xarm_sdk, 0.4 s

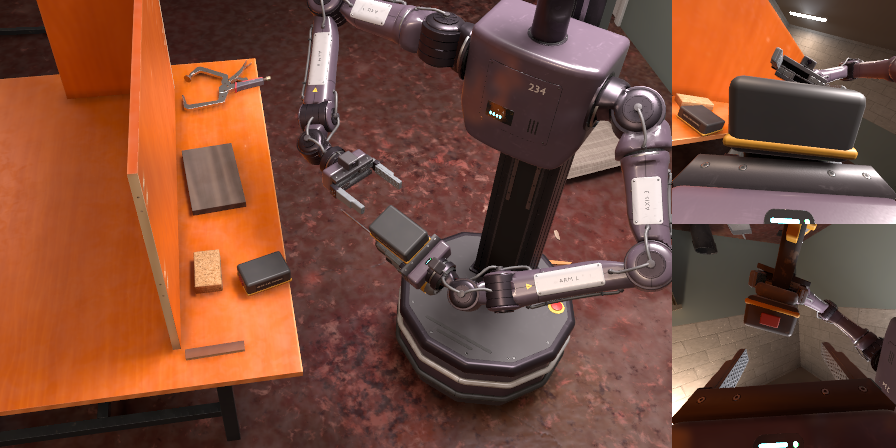R 396 -170 292, 21 98 0, -98 21 1, 102. L 407 -118 207, -16 -98 11, -90 19 40, 62. Camera 1380 408 1423, -56 -39 -73, -58 81 1
right.set_servo_cartesian([396.4, -170.0, 291.7, 91.5, 89.7, 169.5])
right.set_gripper_position(787)
left.set_servo_cartesian([406.5, -117.8, 207.1, 75.0, -65.4, 4.3])
left.set_gripper_position(480)

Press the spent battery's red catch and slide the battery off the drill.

right.set_servo_cartesian([401.0, -139.4, 277.1, 1.3, 79.3, 79.3])
left.set_servo_cartesian([405.7, -117.7, 209.4, 13.2, -82.9, 64.8])
left.set_gripper_position(399)
